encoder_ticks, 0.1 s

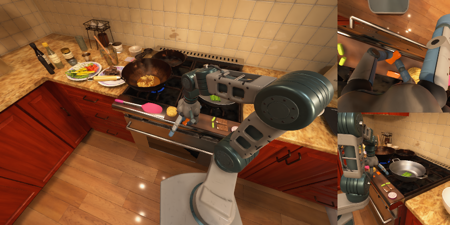R joints 30 -63 -10 131 0 59 -13, 420 58 962, 1 0 -100, 70 71 1, 15, tips 0 -17 157, 121 0 141, 0 17 158, -119 0 142. Torso joints 563. Base. Camera 16 161 1530, 63 -2 -78, -3 -100 0
2386,1331,1937,3533,2053,2716,1904,15,0,-17,157,121,0,141,0,17,158,-119,0,142,563,0,0,2048

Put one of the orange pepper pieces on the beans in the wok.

2406,1310,1942,3529,2045,2721,1696,11,0,-16,157,121,0,140,0,14,156,-119,0,142,563,0,0,2048
